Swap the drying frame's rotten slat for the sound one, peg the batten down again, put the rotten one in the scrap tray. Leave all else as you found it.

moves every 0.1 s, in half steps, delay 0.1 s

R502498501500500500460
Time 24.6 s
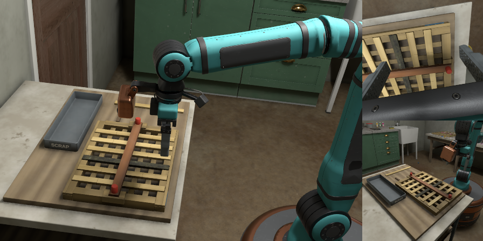C531 R504668497500600500499500400110

R498502506500492500460
R488506516500478500460
R475514529500460500468
R464522540500444500500
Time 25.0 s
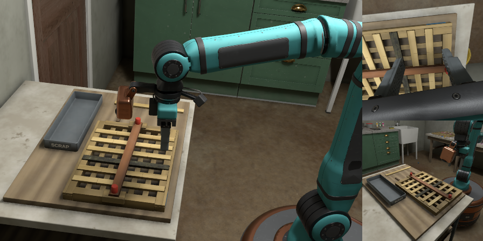C531 R501669499500600500510500401046

R458526548500432500500
R454528553500428500500
R455528556499426502500
R455528556499426502500
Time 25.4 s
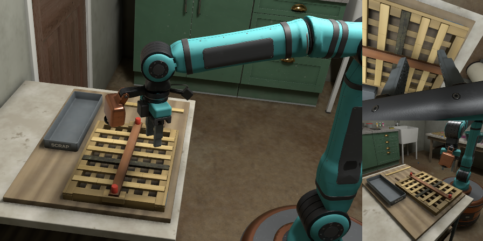C531 R493674509500600500551500414046

R454528553500424500500
R454528553502426501500
R454530553502426501500
R454530553500426500500
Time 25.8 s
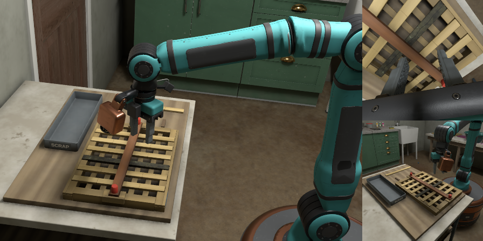C531 R485680518500600500585500447046

R457540550500430500500
R460552545500436500500
R472560534500452500500
R484556521500470500500
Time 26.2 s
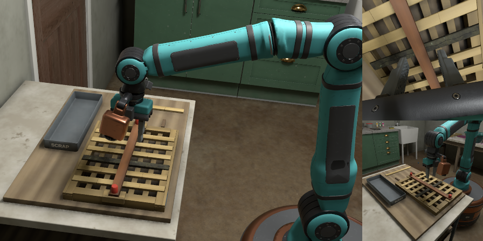C531 R477689527500600500599500485046

R494540508
R500518503502496501500
hold
hold
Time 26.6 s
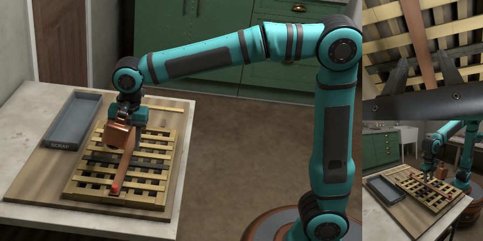C531 R476694528500600500600500490046

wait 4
R503496500
hold
hold
hold
R500514500
R498532499
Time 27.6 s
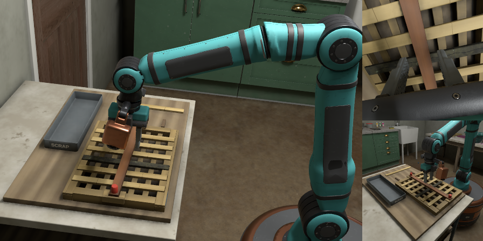C531 R476694528500600500600500490046

R498544499
R501544498
R503534500
R503522500
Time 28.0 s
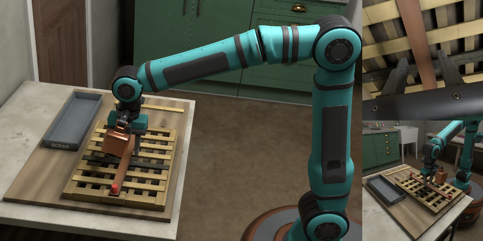C531 R476703528500600500600500490046

R500510500
hold
hold
R503496500500500500460
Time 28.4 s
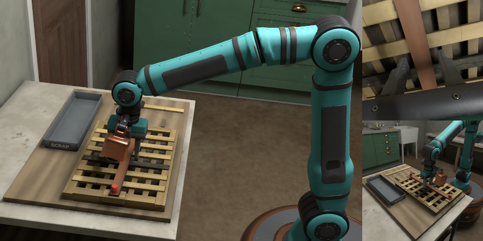C531 R476704528500600500600500490046

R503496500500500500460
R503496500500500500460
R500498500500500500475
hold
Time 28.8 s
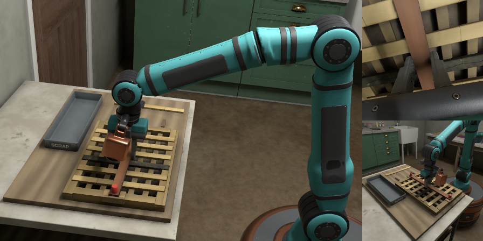C531 R476704528500600500600500490025

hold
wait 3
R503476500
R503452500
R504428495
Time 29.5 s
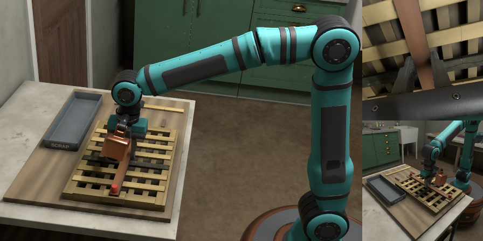C531 R476702528501600500600500490025

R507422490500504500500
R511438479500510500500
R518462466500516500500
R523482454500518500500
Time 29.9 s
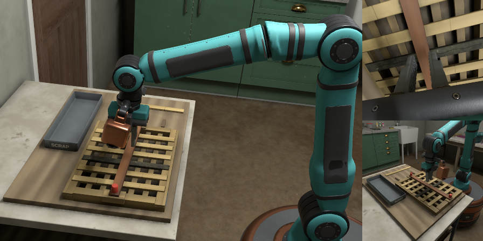C531 R477690525500600500599500487000

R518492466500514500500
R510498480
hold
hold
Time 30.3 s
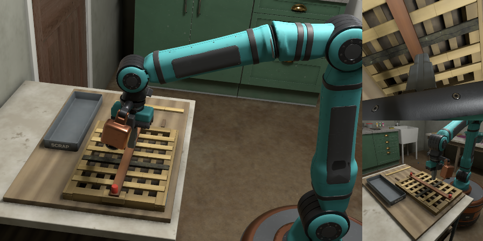C531 R480689520500600500598500479000

hold
R499482504500498500540
R497468510500496500540
R492468524499490502540
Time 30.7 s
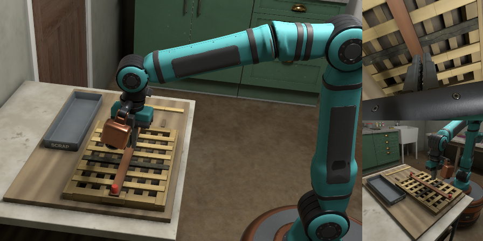C531 R479687520501600500598500480025

R486482537499486502521
R484512538500484500500
R486538532500488500500
R493550520502492501500
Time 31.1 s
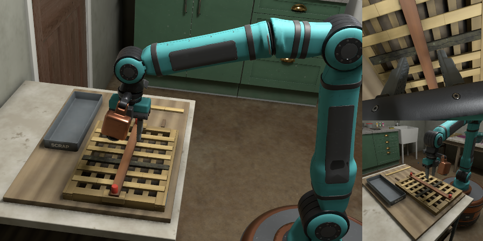C531 R476688526500600500599500489046

R498544509502496501500
R502524501
R503510500
hold
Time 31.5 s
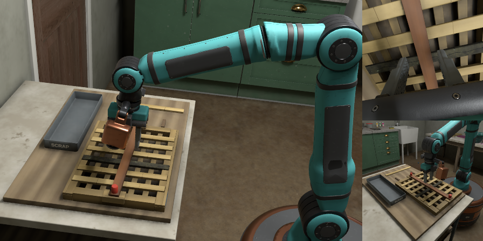C531 R476694528500600500600500490046

hold
hold
R500514500
R500530500
R501544498
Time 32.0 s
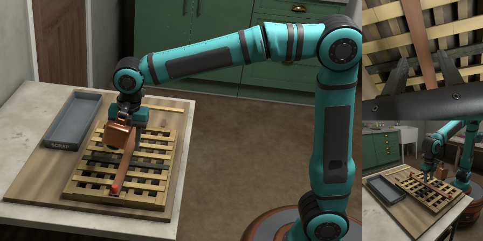C531 R476696528500600500600500490046

R501542498
R501534498
R503522500
R502510501
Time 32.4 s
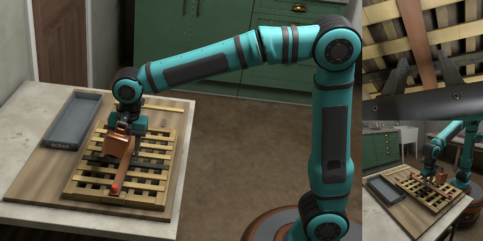C531 R476703528500600500600500490046

hold
hold
R501496498500500500460
R501496498500500500460
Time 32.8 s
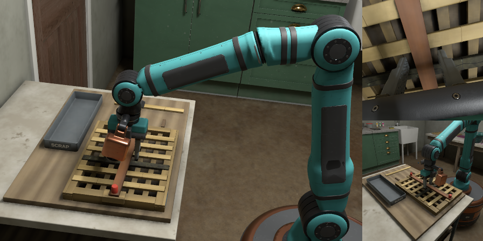C531 R476704528500600500600500490046

R501498498500500500460
hold
hold
hold
R503476500
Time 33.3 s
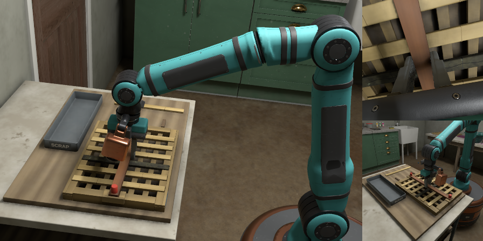C531 R476704528500600500600500490025

R503452500
R502428497
R506422492498504499500
R511438479498510499500
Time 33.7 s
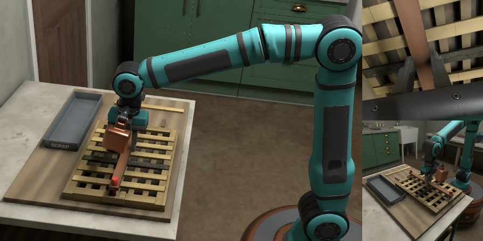C531 R476696527500600500600500490025

R518460463500516500500
R524482453500518500500
R526492450500520500500
R526498450500522500500
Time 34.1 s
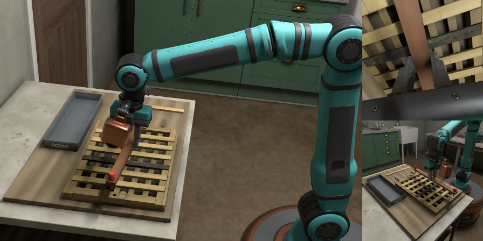C531 R480689520500600500598500479025

R526498450500522500500
R527496448499522502500
R527496448499520502500
R527498448500520500500
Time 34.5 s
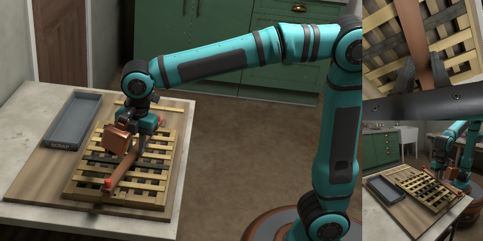C531 R484689510500600500594500466025

R525498448500522500500
R525496448500522500500
R526496450499522502500
R527496448499520502500
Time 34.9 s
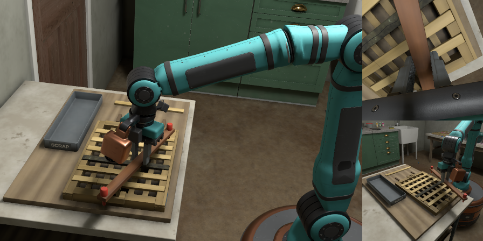C531 R488689501500600500588500453025

R526498450498520499500
R526502450498522499500
R524508453500520500500
R520526460500516500500
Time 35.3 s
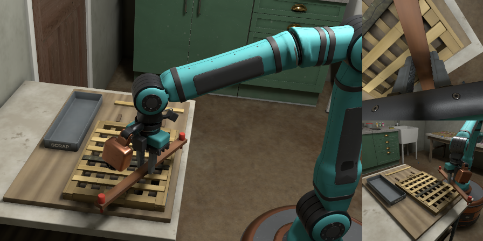C531 R493690492500600500581500442025

R516546472500512500500
R508564486
R504566495
R503550500
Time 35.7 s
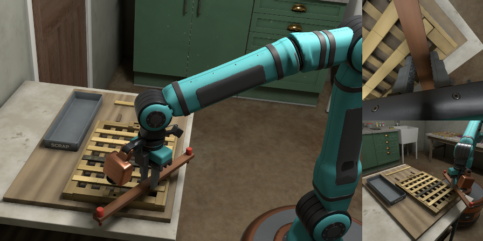C531 R494700488500600500578500438025

R502528501
hold
R502500501
hold
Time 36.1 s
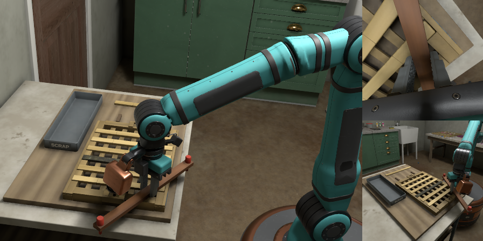C531 R494704488500600500578500438025

hold
R502498501499500502514
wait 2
R502498501500500500500
R502486501
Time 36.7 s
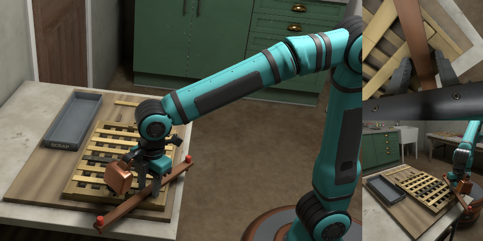C531 R495704488500600500578500438039

R502464501
R498444509500506500500
R491432521500516500500
R478442539500534500497
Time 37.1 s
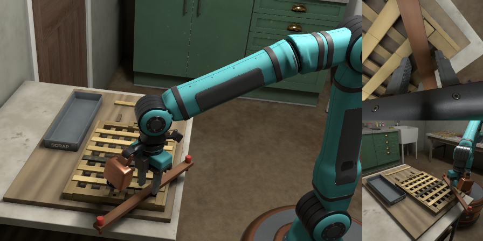C531 R494699488500600500578500437039

R466462557500550500500
R460482572500560500500
R457494578500566500500
R456496580502568501500
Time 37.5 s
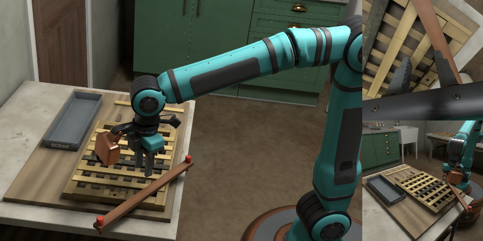C531 R488692499500600499554500416036

R456498580502568501500
R457500578502566501500
R457506575500564500500
R464514566500554500500
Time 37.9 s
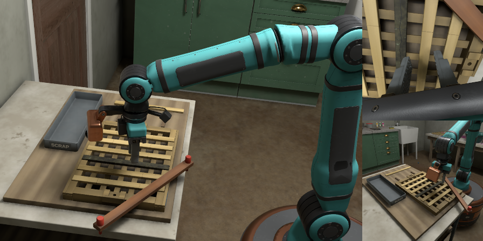C531 R480692513500600500514500401036

R475524546502538501500
R488526526502522501500
hold
hold
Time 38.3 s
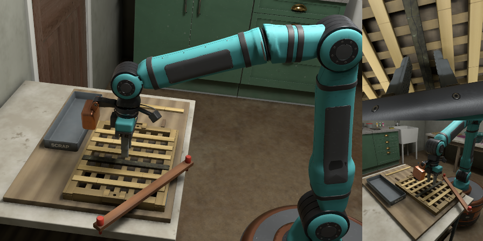C531 R475695521500600500492500400036

hold
R501498498
hold
R500508500
R502524501
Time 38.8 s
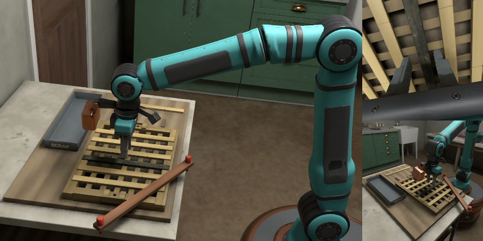C531 R475696521500600500490500400036

R502538501
R503544500
R503538500
R503528500
